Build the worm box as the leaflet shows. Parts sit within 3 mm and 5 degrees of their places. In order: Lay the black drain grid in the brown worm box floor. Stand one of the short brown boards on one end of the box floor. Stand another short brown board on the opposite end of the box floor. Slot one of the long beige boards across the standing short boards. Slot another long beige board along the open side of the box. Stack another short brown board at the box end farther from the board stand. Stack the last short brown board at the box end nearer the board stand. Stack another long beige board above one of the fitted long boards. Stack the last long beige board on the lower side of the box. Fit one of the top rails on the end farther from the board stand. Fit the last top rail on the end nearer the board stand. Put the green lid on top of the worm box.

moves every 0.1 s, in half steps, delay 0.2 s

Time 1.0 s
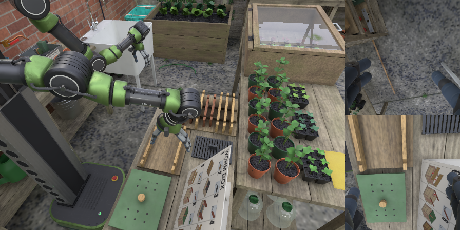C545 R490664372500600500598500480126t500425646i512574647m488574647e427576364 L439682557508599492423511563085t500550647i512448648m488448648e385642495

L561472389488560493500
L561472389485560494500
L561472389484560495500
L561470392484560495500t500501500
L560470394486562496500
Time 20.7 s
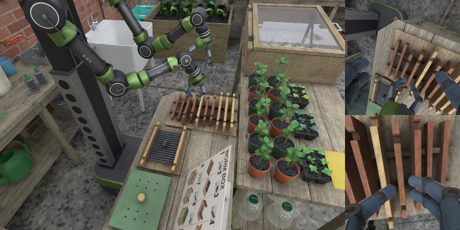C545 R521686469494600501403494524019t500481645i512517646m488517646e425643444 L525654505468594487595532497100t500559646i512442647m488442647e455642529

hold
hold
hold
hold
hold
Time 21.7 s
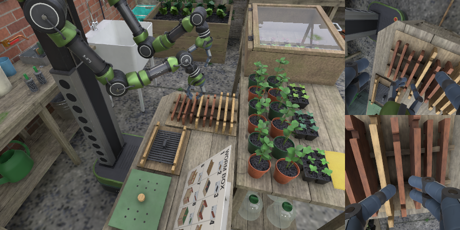C545 R521686469494600502403494524019t500481645i512517646m488517646e425643446 L525654504468594487595532497100t500559646i512442647m488442647e456642531

R498524499
R498524499
hold
hold
hold
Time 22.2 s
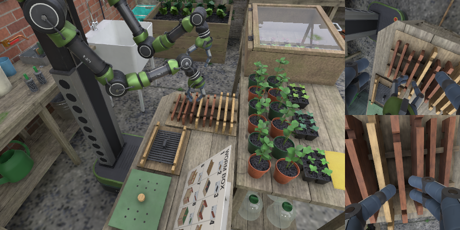C545 R521690468494600502403494524019t500481645i512517646m488517646e425643446 L525654504468594487595532497100t500559646i512442647m488442647e456642531

R498500499t500502500i500499500m500498500
R498504499500502500500t500503499i500498499m500498499
R500508500t500501500i500499500m500499500
R499512502t500503499i500497499m500497499
R499512502t500500501i500500501m500500501
R497512501t500503500i500498500m500498500
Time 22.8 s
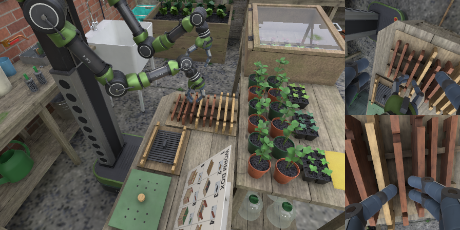C545 R521692468494600502403494525016t500483645i512516646m488516646e425643446 L525654504468594487595532497100t500559646i512442647m488442647e456642531

R498512499t500499501i500501501m500501501
R498512499
R498512499
R498512499
R498512499t500499500
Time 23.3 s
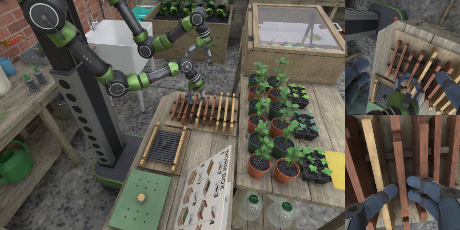C545 R521695468494600502403494525014t500484645i512516647m488515647e425643446 L525654504468594487595532497100t500559646i512442647m488442647e456642531

R497512501
R496512500
R496508500
R498504499
hold
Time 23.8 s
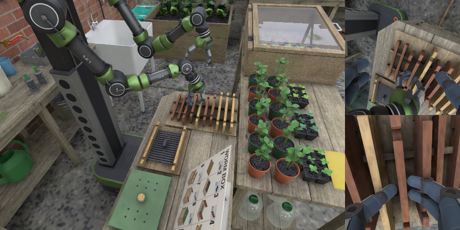C545 R521698468494600502403494525016t500483645i512516647m488516647e425643446 L525654504468594487595532497100t500559646i512442647m488442647e456642531

hold
hold
hold
hold
Rt500505500i500495500m500495500
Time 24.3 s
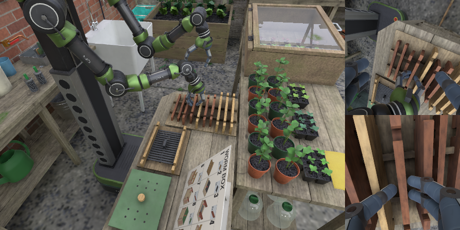C545 R521699468494600502403494525016t500483645i512516647m488516647e425643446 L525654504468594487595532497100t500559646i512442647m488442647e456642531

hold
Ri500494500m500495500
Rt500499500i500497500m500499500
Rt500506498i500495498m500495498
Rt500512495i500491496m500491496
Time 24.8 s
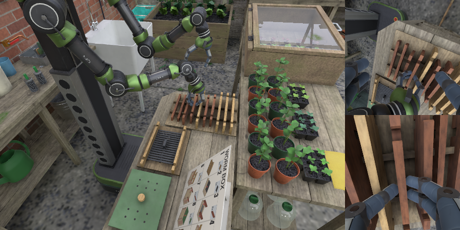C545 R521698468494600502403494525010t500486646i512512647m488513647e425643446 L525654504468594487595532497100t500559646i512442647m488442647e456642531

Rt500517492i500488494m500488494
Rm500488495
R497484498i500488495m500487495
R497460498
R496428495500502500500
R493402491500504500500
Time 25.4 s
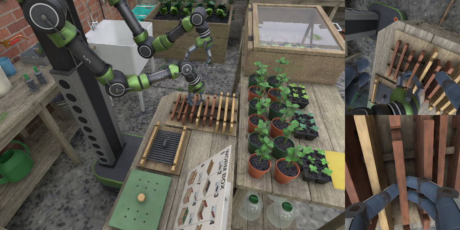C545 R521698468494600502403494525007t500488645i512511646m488512646e425643446 L525654504468594487595532497100t500559646i512442647m488442647e456642531

R486388473500510500500
R474390450500516500500
R461404424500524500500
R452426404500530500500
R444450390499536502500
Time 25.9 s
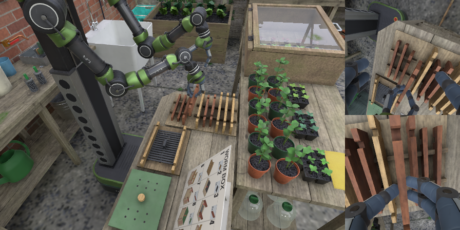C545 R520678464495600502405494530007t500488644i512511647m488512647e425643445 L525654504468594487595532497100t500559646i512442647m488442647e456642531

R439470383497540501500
R438486380497546501500
R437496379499550502500
R437506379500554500500
R436516381500556500500
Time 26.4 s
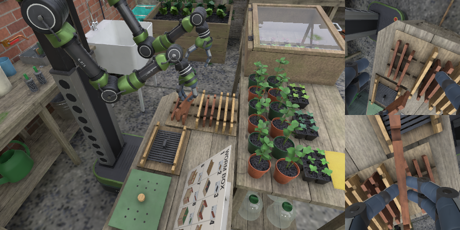C545 R508667440496600503417495555007t500488644i512511646m488512647e418647439 L525654504468594487595532497100t500559646i512442647m488442647e456642531

R435524382499560502500
R434530384499562502500
R436534388499564502500
R437538391499564502500
R438540396499566502500
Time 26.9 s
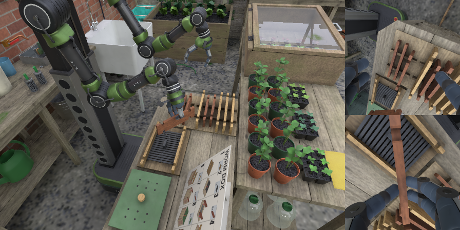C545 R494670413497600506449494586007t500488644i512511647m488512647e408649433 L525654504468594487595532497100t500559646i512442647m488442647e456642531

R439544399497566501500
R442546405497564501500
R445546412499560502500
R455544427500550500500
R465542445500536500500
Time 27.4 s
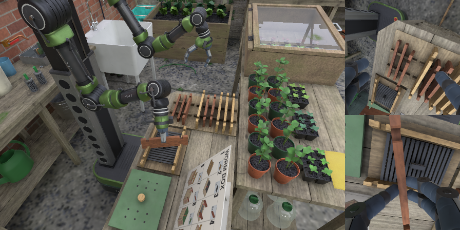C545 R480680390500600506498494600007t500488644i512511647m488512647e402650430 L525654504468594487595532497100t500559646i512442647m488442647e456642531

R478532466498522499500
R489518484
R495506497497504501500
hold
hold
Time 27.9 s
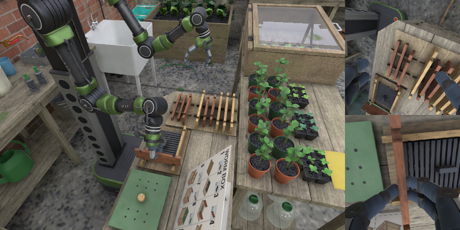C545 R474688378502600506524493597007t500488644i512511647m488512647e401650429 L525654504468594487595532497100t500559646i512442647m488442647e456642531

hold
hold
hold
R501496503
hold
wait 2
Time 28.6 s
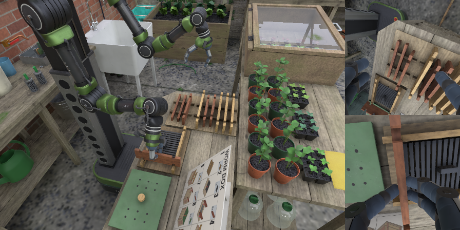C545 R474689378501600506525494597007t500488644i512511647m488512647e401650429 L525654504468594487595532497100t500559646i512442647m488442647e456642531

R498498503t500514494
R498500503503500499500
R498502503504500498500
R496506502
R496508502
R497510501
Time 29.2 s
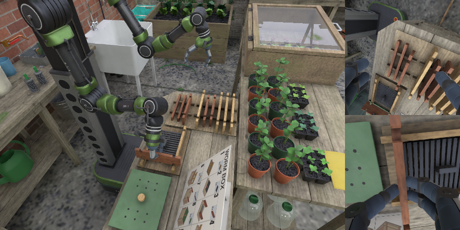C545 R474689379502600507525493597007t500488645i512511647m488512647e401650429 L525654504468594487595532497100t500559646i512442647m488442647e456642531

R497510501
R497512501
R499512502
R499512502
R499510502
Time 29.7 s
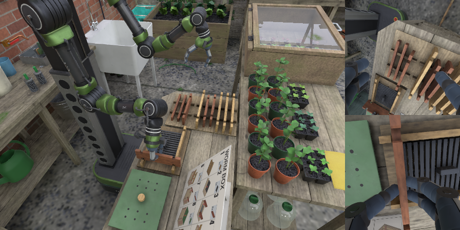C545 R474691379502600507525492597007t500488645i512511647m488512647e400650429 L525654504468594487595532497100t500559646i512442647m488442647e456642531

R497510501
R497510501
R497512501
R497512501
R497510501
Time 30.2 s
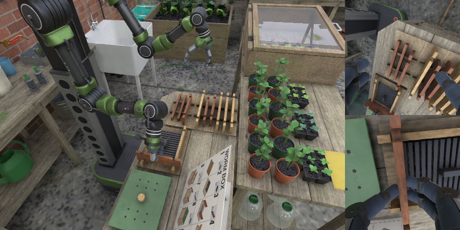C545 R474694379502600507525492597007t500488645i512511647m488511647e400651429 L525654504468594487595532497100t500559646i512442647m488442647e456642531

R499510502
hold
hold
hold
R497500501t500510496i500490496m500490496
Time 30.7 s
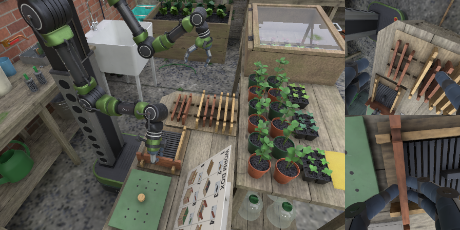C545 R474697379502600507525492597007t500488645i512511647m488511647e400651429 L525654504468594487595532497100t500559646i512442647m488442647e456642531

Rt500503499i500497499m500496499
Rt500499500i500501500m500501500
R497496501t500498500i500502500m500502500
R499474502t500497500i500504500m500504500
R500450507500496500500t500497500i500504500m500504500
R513432533499484497500t500497500
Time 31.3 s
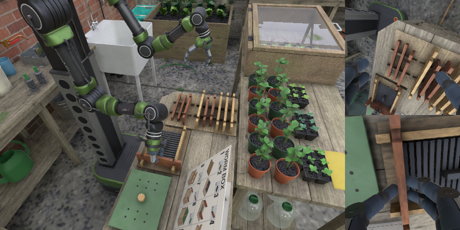C545 R474697379502600507525492597010t500486645i512513647m488513647e399651429 L525654504468594487595532497100t500559646i512442647m488442647e456642531

R525432564499470495500i500503500m500503500
R540446593498456492500
R546464611499448490500t500499500
R551480618502442489500
R552488621502440489500
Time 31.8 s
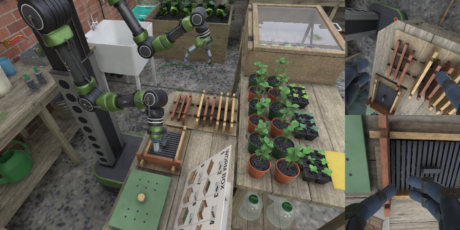C545 R478685388504600507509493599018t500482645i512517647m488517647e399651431 L525654504468594487595532497100t500559646i512442647m488442647e456642531

R552494621504440489500
R551500623504440489500
R551504623506438490500
R551510623506436490500
R552514621509436489500
